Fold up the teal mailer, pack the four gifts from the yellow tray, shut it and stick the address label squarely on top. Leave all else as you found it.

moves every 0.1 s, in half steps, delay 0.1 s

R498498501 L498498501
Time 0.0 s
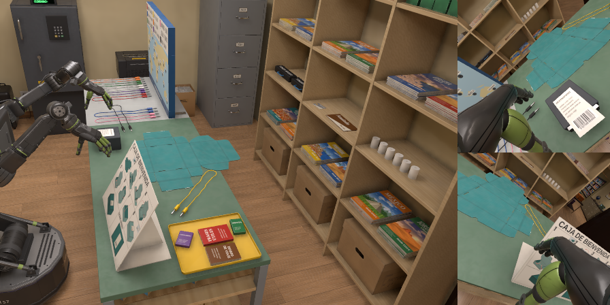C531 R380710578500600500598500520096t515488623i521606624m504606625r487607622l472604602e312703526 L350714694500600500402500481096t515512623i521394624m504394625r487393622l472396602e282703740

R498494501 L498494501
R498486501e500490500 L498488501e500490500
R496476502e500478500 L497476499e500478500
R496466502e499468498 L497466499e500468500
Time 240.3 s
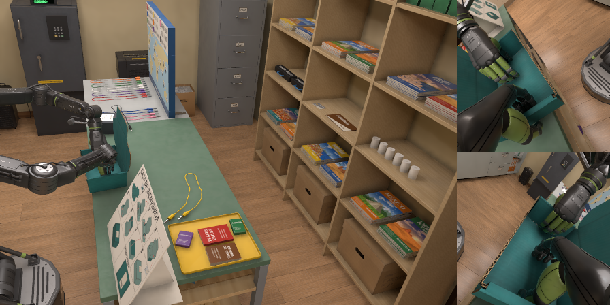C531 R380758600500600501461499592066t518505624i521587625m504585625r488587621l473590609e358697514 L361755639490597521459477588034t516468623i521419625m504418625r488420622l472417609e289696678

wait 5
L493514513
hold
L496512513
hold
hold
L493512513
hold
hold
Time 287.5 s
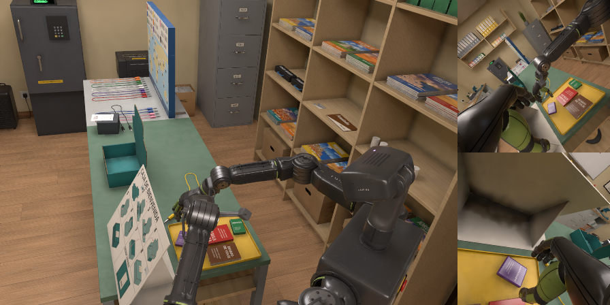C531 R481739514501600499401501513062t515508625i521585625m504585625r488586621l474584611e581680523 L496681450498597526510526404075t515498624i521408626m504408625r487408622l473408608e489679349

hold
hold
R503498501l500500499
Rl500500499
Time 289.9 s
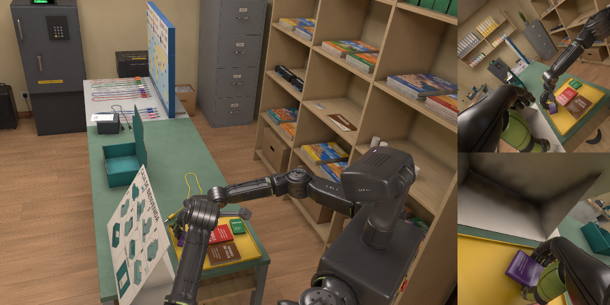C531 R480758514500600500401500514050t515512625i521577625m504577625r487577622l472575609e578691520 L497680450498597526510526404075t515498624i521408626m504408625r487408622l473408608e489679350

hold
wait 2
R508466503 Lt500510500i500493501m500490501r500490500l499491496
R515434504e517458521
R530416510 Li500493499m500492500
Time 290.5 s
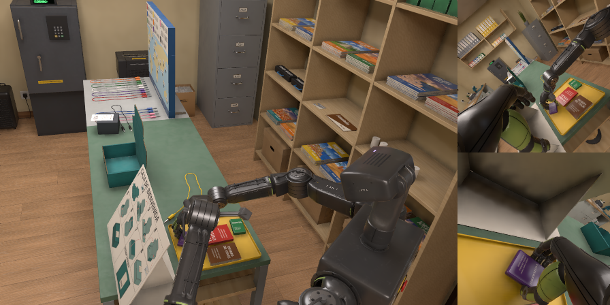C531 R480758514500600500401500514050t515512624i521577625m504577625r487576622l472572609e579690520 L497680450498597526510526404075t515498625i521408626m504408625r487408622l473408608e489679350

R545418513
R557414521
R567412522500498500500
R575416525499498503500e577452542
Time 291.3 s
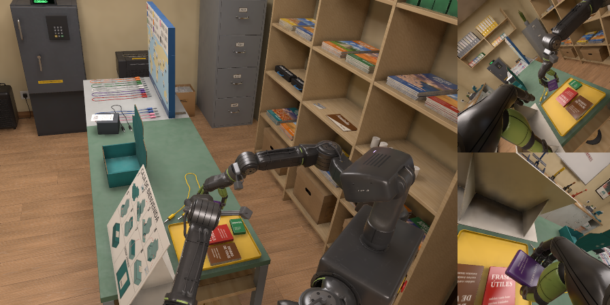C531 R502724521496600501401496512050t515512624i521577625m504577625r487576622l472572609e605671537 L497681451497597525511526404092t515508624i521403627m504399625r487398622l472400605e488679353

R572448527501496506500 L539542597491496500500
R575442525501494506500 L539540592491496500500
R581440524499494507500 L539538588491496500500e499496601
R586438524500494509500 L539540588491496500500
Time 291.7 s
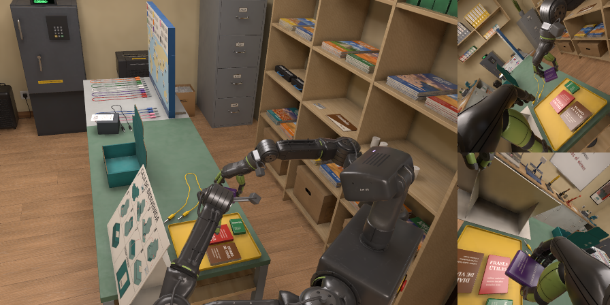C531 R519711528491600501401491509050t515512624i521577625m504577626r488577621l472572609e622669541 L506691473498599517513517402092t515508624i521403627m504399625r487398622l472400604e484680376

R587438526500494509500 L538540586493496499500
R589440530500494509500 L536544585493496499500
R589438530500494509500 L533542580493498499500
R588438528500494509500 L530540574493498499500
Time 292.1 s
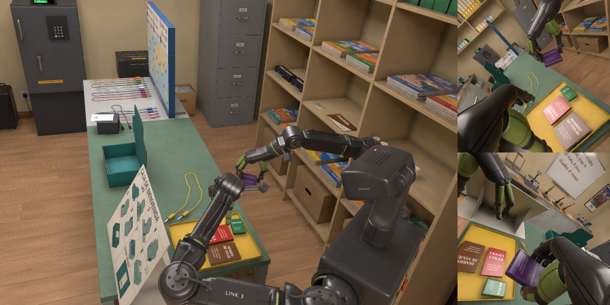C531 R537698534483599500402483505050t515512624i521577625m504577626r488577621l472572609e643669541 L514701492499599510516510402092t515508624i521403627m504399625r487398622l472400604e487681398

R588438528500494509500 L528538569494498501500
R588438528500494509500 L527538563496498500500
R581440524500494509500 L526538561496498500500
R552462514 L527548567496496500500
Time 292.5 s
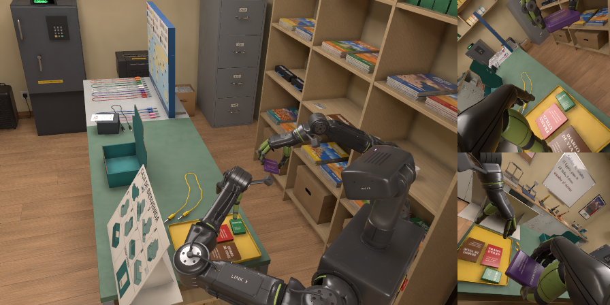C531 R556685541476597500403476500050t515512624i521577625m504577626r488577621l472572609e661671537 L520710508499600504517504402092t515508624i521403627m504399625r487398622l472400604e493683414

L529560572496496500500e548514570
R499498498e502496499 L529572566497498499500
L525578559
L525584550502500499500e543526541
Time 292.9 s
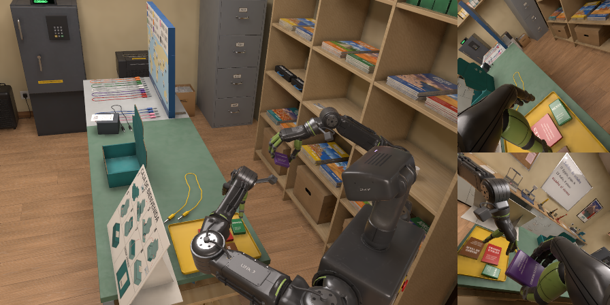C531 R563681544474597499403474499050t515512624i521577625m504577626r488577621l472572609e666672535 L526723523500600499519500402092t515508624i521403627m504399625r487398622l472400604e503686428

L523584542e541522538
L514550524
hold
L498498496
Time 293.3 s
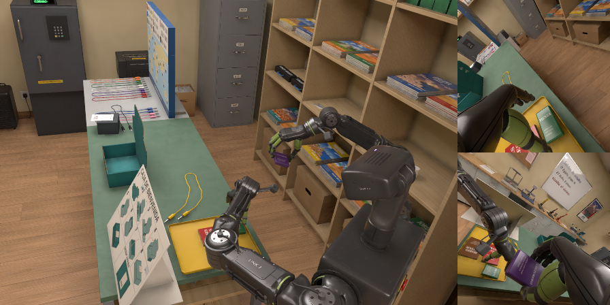C531 R563681544474597499403474499050t515512624i521577625m504577626r488577621l472572609e666671535 L531739533500600499519499402092t515508624i521403627m504398625r487398622l472400604e511691436

hold
hold
hold
R499498498
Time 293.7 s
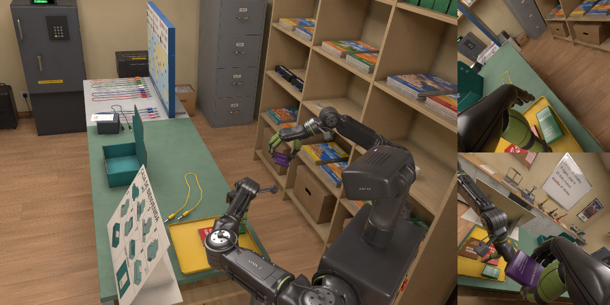C531 R562681543474597499403474499050t515512624i521577625m504577626r488577621l472572609e666671535 L530739533500600500519500402092t515508624i521403627m504398625r487398622l472400604e511691435

R497498499
hold
hold
R500498496
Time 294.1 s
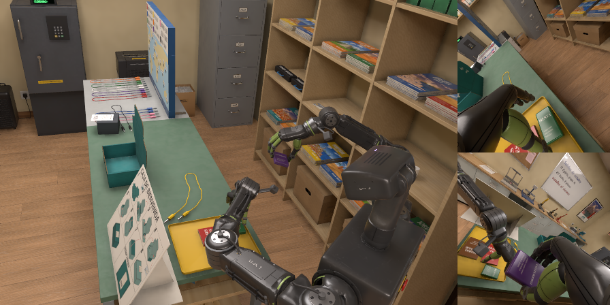C531 R562681544474597499403474499050t515512624i521577625m504577626r488577621l472572609e665671535 L531739533500600500519500402092t515508624i521403627m504398625r487398622l472400604e511691435

hold
L496516500
L489546505500498500500
L487564506
L492564502
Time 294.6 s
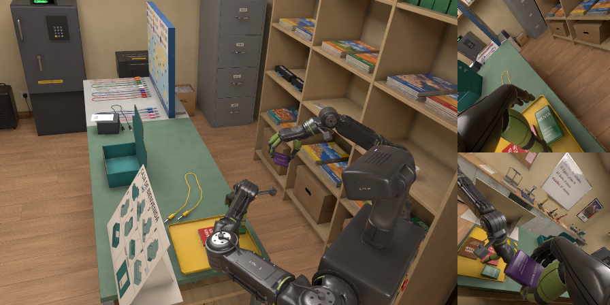C531 R562681544474597499403474499050t515512624i521577625m504577626r488577621l472572609e665671535 L530742534500600500520500402092t515508624i521403627m504398625r487398622l472400604e512694436

L496552497
L501536497
L501518497
hold
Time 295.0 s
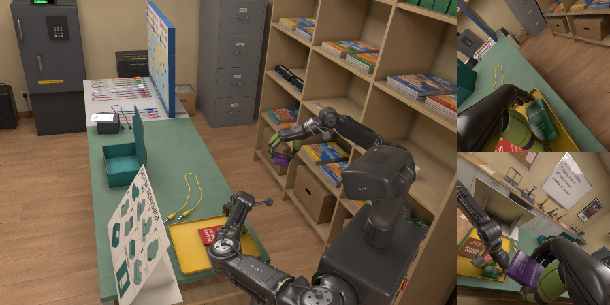C531 R562681544474597499403474499050t515512624i521577625m504577626r488577621l472572609e665671535 L528755535500600500520500402092t515508624i521403627m504398625r487398622l472400604e514700436

hold
hold
hold
Rt501521497i501488499m500493498r499497499 L500498496
hold
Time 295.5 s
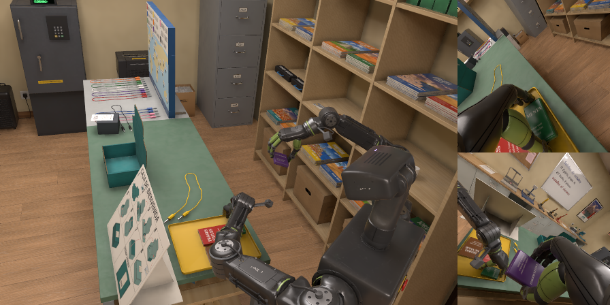C531 R562681544474597499403474499050t515512624i521577625m504577626r488577621l472572609e665671535 L528756535500600500520500402092t515508624i521403627m504398625r487398622l472400604e514701436

hold
L498498496
hold
hold
Lt500488500i500505499m500512500r500511500l500510504
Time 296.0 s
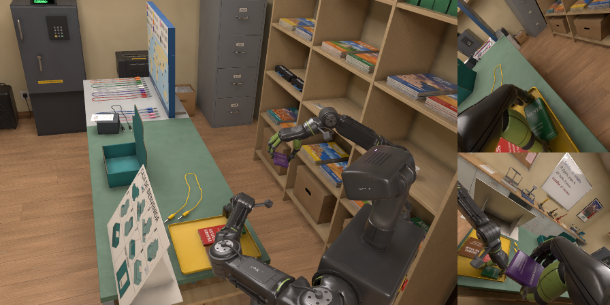C531 R562681544474597499403474499050t515512624i522576626m504576625r487576621l472572609e665671535 L528756534500600500520500402093t515508624i521403627m504398625r487398622l472400604e514701436

hold
Lt500489500i500506499m500512500r500511500l500505502
Lt500503500i500494499m500501500r500504500l500501500
Lt500494501i500500501m500502500r500501500l500497499
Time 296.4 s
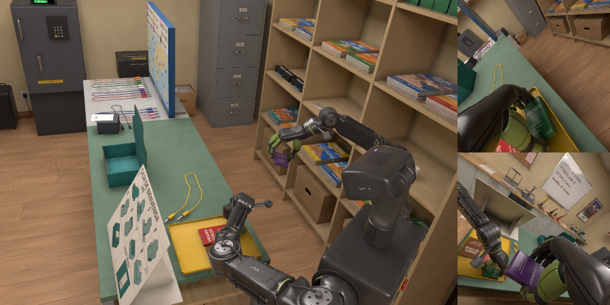C531 R562681544474597499403474499050t515512624i522576626m504576625r487576621l472572609e665671535 L528756535500600500520500402077t515499624i521407626m504407625r487410622l473411609e514701436

Lt500485501i500505501m500504500
Lt500477500i500511501m500505500
Lt500480500m500507500
Lr500501500
Lm500508500
hold
Li500508501
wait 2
L499468494e492476502
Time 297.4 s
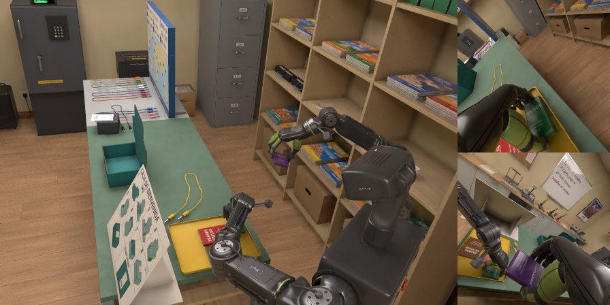C531 R562681544474597499403474499050t515512624i522576626m504576625r487576621l472572609e665671535 L528756534500600500520500402075t515496625i521406626m504406625r487410622l473410609e514701436

L499436489e483464497
L495420480e475460490
L493422472
L488418468
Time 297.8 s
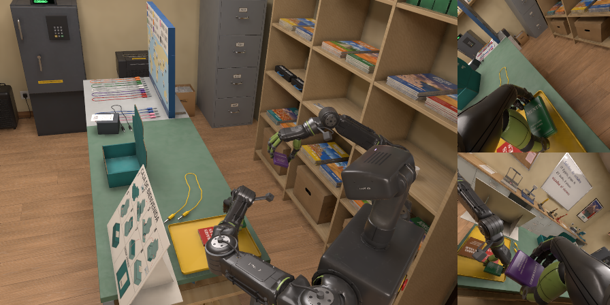C531 R562681544474597499403474499050t515512624i522576626m504576625r487576621l472572609e665671535 L527746533500600500520500402075t515496625i521406626m504406625r487410622l473410609e510695434

L487416464
L486412458
L484408454
Rt500521497r501498500 L480412447501500502500
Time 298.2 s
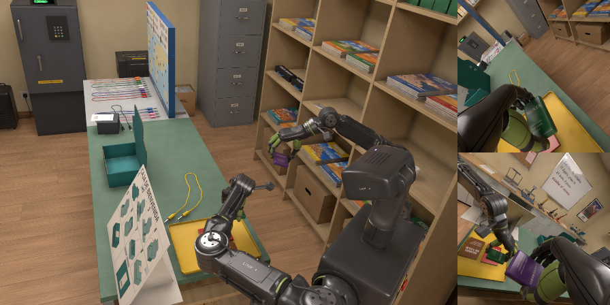C531 R562681544474597499403474499050t515512624i522576626m504576625r487576621l472572609e665671535 L525728525500600500520500402075t515496625i521406626m504406625r487410622l473410609e503687428

L478416437503502501500e463456453
L475426432504502500500
L474434430504500500500
L474442430506500499500
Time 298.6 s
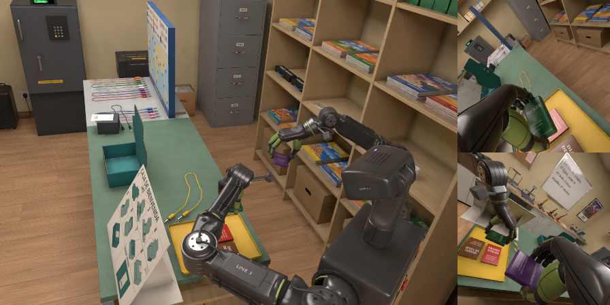C531 R562681544474597499403474499050t515512624i522576626m504577625r488577621l472572609e665671535 L520711513499600503520503402075t515496625i521406626m504406625r487410622l473410609e495678418

L472450431507502501500
L471454428507502501500
L471456423507502501500
L468458418507502501500
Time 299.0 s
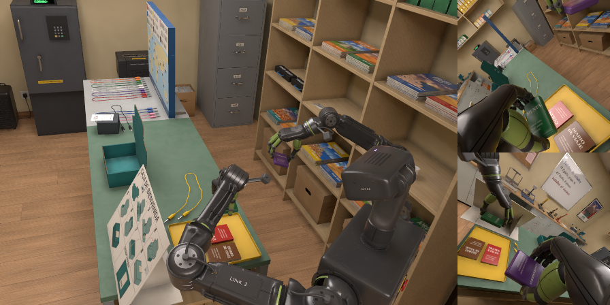C531 R562681544474597499403474499050t515512624i522576626m504577625r488577621l472572609e665671535 L514700498498600508519509402075t515496625i521406626m504406625r487410622l473410609e488675403

L465458412507502501500e481490404
L466460410510502502500
L465460408510502502500
L463462409509502500500
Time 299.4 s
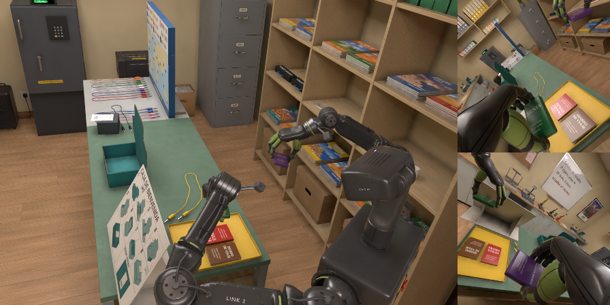C531 R562681544474597499403474499050t515512624i522576626m504577625r488577621l472572609e665671535 L508692483497599514518514403075t515496625i521406626m504406625r487410622l473410609e485674382

L463462409510502502500
L463462409510502502500
L467464416509502500500
L480476447506502499500
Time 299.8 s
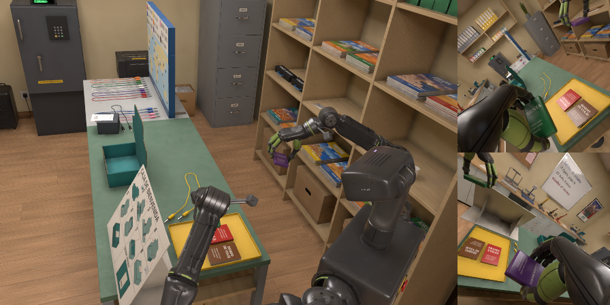C531 R562681544474597499403474499050t515512624i522576626m504577625r488577621l472572609e665671535 L499683461496597523516523404075t515496625i521406626m504406625r487410622l473410609e486675360

hold
L500498500
Ri499488497
hold
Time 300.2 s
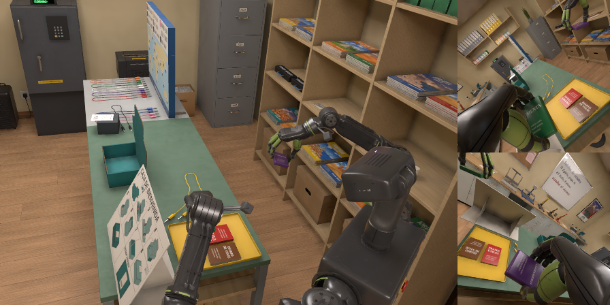C531 R562681543474597499403474499050t515512624i522576626m504577625r488577621l472572609e665671535 L496680454496597526515526405075t515496625i521406626m504406625r487410622l473410609e488676353

hold
L502498495
hold
hold
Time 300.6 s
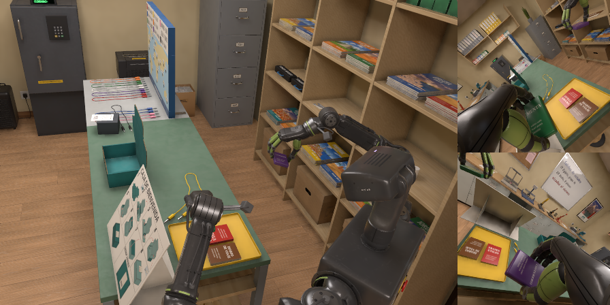C531 R562681544474597499403474499050t515512624i521576625m504576625r488577621l472572609e665671535 L497680455496597526515526405075t515496625i521406626m504406625r487410622l473410609e488676353

Li499509501
hold
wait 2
B500503498
B499506495
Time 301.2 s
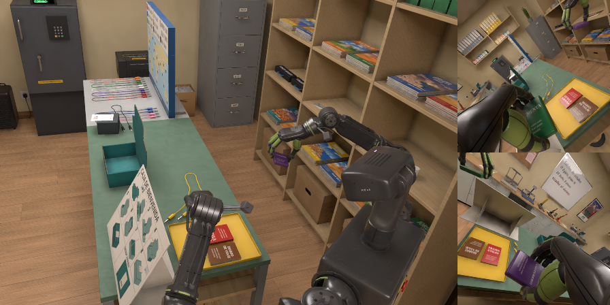C531 R562681544474597499403474499050t515512624i521576625m504576625r488577621l472572609e665671535 L496680455496597526515526405075t515496625i521406626m504406625r487410622l473410609e488676353

L500498496 B499510492
B499513490
B499516487
Lt499482500 B498519485
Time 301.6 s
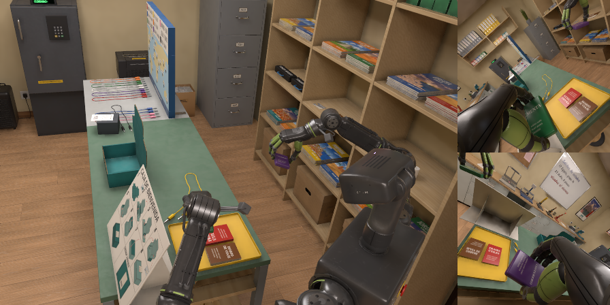C531 R563681541474597500403474501050t515512624i521576625m504576625r488577621l472572609e666671530 L496680454497597526513526404075t515496625i521406626m504406625r487410622l473410609e485676352

B498523483
B498526480
B498529477
B498531475
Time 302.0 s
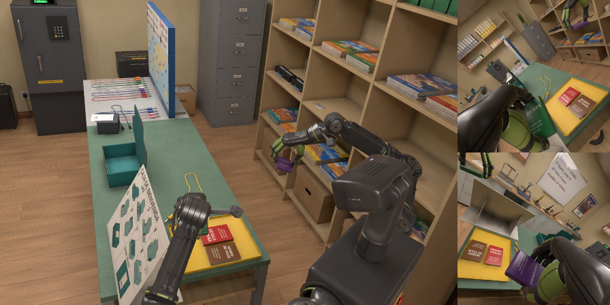C531 R564681535474597501404474507050t515512624i521576625m504576625r488577621l472572609e666671519 L492680451498597526507526404075t515496625i521406626m504406625r487410622l473410609e476676350

B497534473
B497538471
B497541469
B498543466
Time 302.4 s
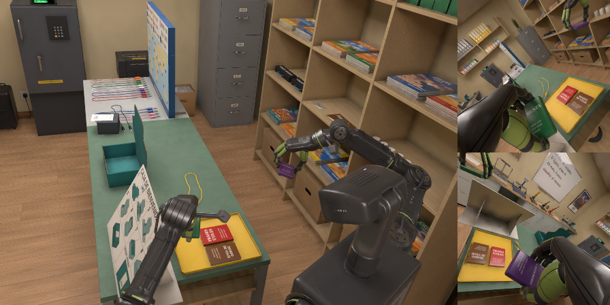C531 R566681525474597503405474515050t515512624i521576625m504576625r488577621l472572609e666671502 L486680448500597526499526403075t514496625i521406626m504406625r487410622l473410609e463676349

B497545464
B497548462
Lt501482500 B497550461
B497553459
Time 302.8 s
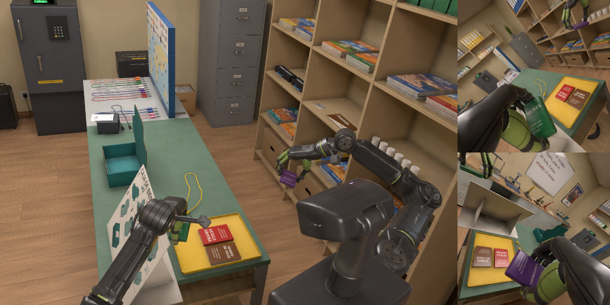C531 R566681513475597506407474525050t515512624i521576625m504576625r488577621l472572609e663671479 L479680445503597526488526404075t514496625i521406626m504406625r487410622l473410609e445676349

B497556457
B497557455
B497559453
B497561452
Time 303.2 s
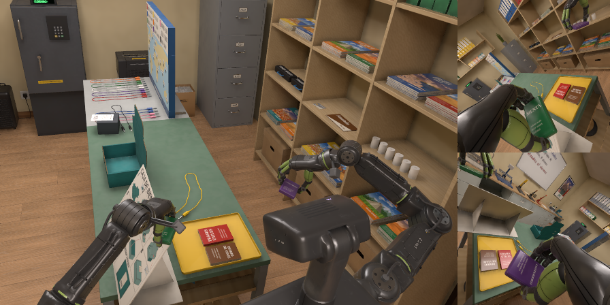C531 R564681498476597510411474537050t515512624i521576625m504576625r488577621l472572609e657671452 L469680442507597525476526407075t515496625i521406626m504406625r487410622l473410609e424676351

B497563451
B496564450
B496565449
B497567448
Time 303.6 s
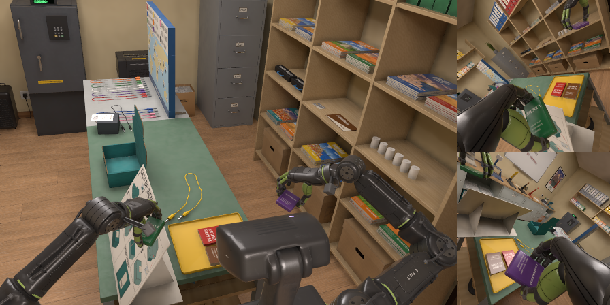C531 R561681484477597513417474549050t515512624i521576625m504576625r488577621l472572609e645671423 L460680441510597524464526410075t515496625i521406626m504406625r487410622l473410609e400676358

B497569446
B497569445
B497570445
B497571444
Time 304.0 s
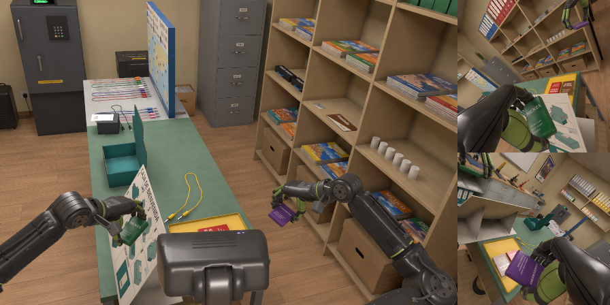C531 R554681464480597517427474563050t515512624i521576625m504576625r488577621l472572609e628671393 L446680441514597522448526419075t515496625i521406626m504406625r487410622l473410609e376676368

B497571444
B496572444
B496573444
B497573443
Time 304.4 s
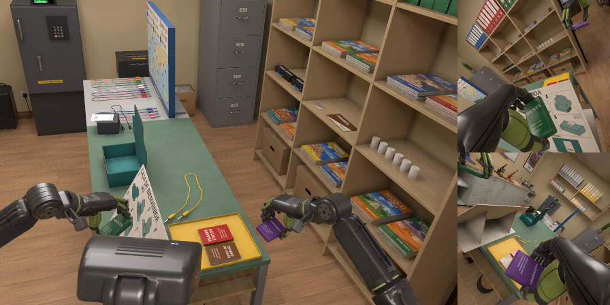C531 R545681450483597519437474573050t515512624i521576625m504576625r488577621l472572609e605671365 L435680442517597519436526427075t515496625i521406626m504406625r487410622l473410609e352676383

B497572443
B497572444
B497572444
B497571444
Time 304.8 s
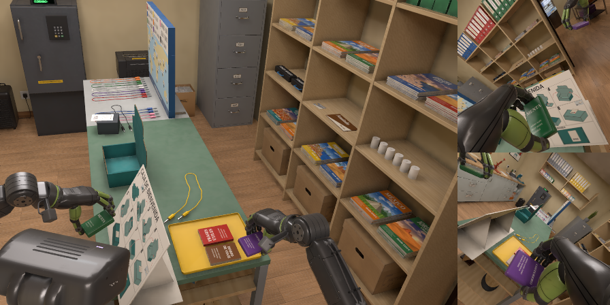C531 R531681433487597522452474584050t515512624i521576625m504576625r488577621l472572609e577671341 L421680447521597516424526441075t515496625i521406626m504406625r487410622l473410609e331676403

B497570444
B497570445
B496569447
B496568447
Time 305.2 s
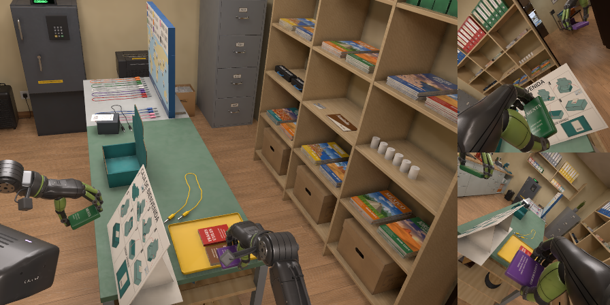C531 R516681421491597524467474591050t515512624i521576625m504576625r488577621l472572609e547671323 L411680453523597512415526454075t515496625i521406626m504406625r487410622l473410609e314676425

B497566448
B497565449
B497565450
B497562451
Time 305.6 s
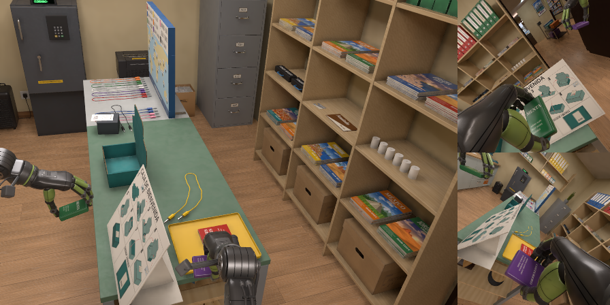C531 R501681413495597525481474595050t515512624i521576625m504576625r488577621l472572609e515671311 L402680461524597508409526468075t515496625i521406626m504406625r487410622l473410609e301676448

Lt502482500 B497560452
B496559454
B496557456
B497555457
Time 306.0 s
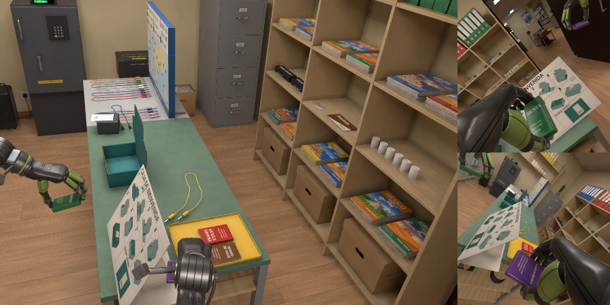C531 R488681408498597526493474596050t515512624i521576625m504576625r488577621l472572609e485671304 L395680468525597505406526480075t516496625i521406626m504406625r487410622l473410609e293676470

B498552459
Lt500482500 B497550461
B497547463
B497544465
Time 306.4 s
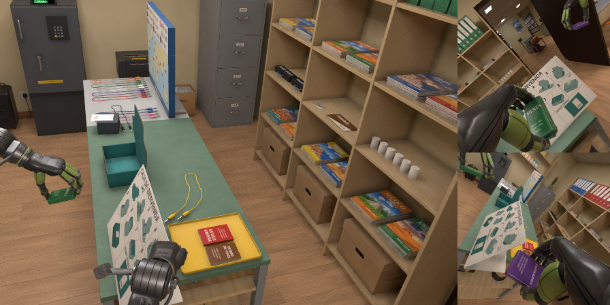C531 R473681404501597526507474596050t515512624i521576625m504576625r488577621l472572609e458671302 L389680476526597502404526493075t516496625i521406626m504406625r487410622l473410609e289676491

B497542467
Lt499483500 B497540469
B498537471
B498534473
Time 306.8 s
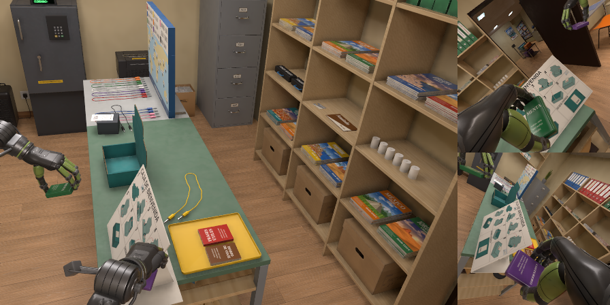C531 R462681402504597526516474595050t515512624i521576625m504576625r488577621l472572609e437671302 L386680483526597499403526503075t516496625i521406626m504406625r487410622l473410609e287676507

B498531476
B498528479
B498524481
B498521483
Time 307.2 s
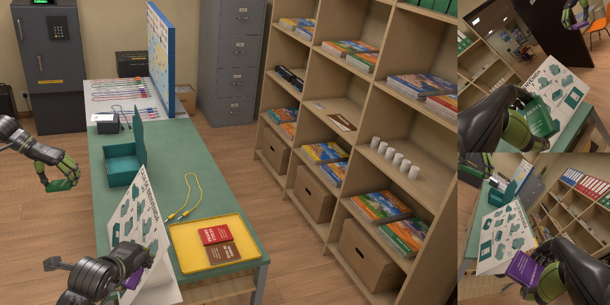C531 R454681403506597525523474594050t515512624i521576625m504576625r488577621l472572609e421671304 L384680488526597497404526509075t515496625i521406626m504406625r487410622l473410609e287676520

B498518485
B498515488
B499512491
B500509494
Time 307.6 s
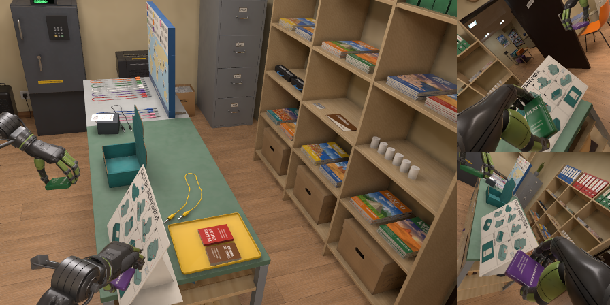C531 R449681402507597525527474593050t515512624i521576625m504576625r488577621l472572609e411671305 L383680490526597496404526513075t515496625i521406626m504406625r487410622l473410609e288676527

B500505496
B500502498
B500503499
B501508498
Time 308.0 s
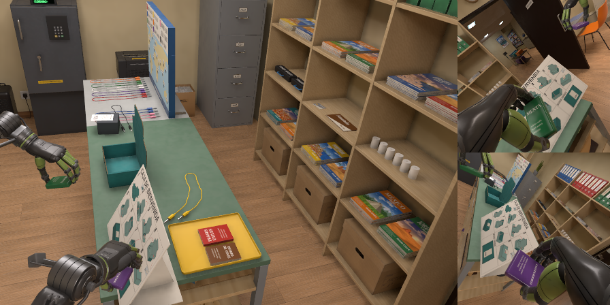C531 R448681403507597525528474593050t515512624i521576625m504576625r488577621l472572609e409671306 L383680491526597496405526514075t515496625i521406626m504406625r487410622l473410609e288676530

B503514497
B504520496
B505525496
B506531495
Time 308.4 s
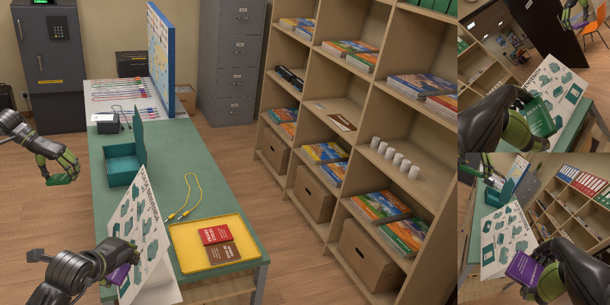C531 R445681407507597525529474592050t515512624i521576625m504576625r488577621l472572609e406671311 L381680497525597496405526515075t515496625i521406626m504406625r487410622l473410609e287676535

Lt499483500r501500500 B507536493
B508540492
B509544491
B510549491
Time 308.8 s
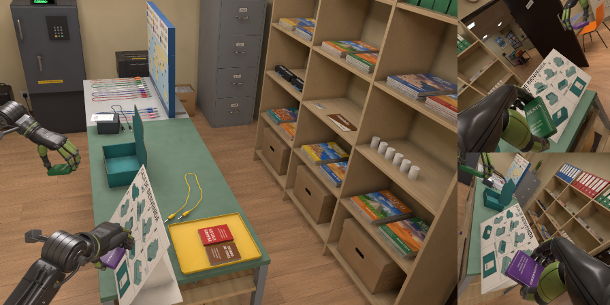C531 R440681418508597525530474592050t515512624i521576625m504576625r488577621l472572609e398671323 L377680508525597495405526517075t515496625i521406626m504406625r488410622l473410609e284676549

B510554490
B511557489
B512560488
B513562488
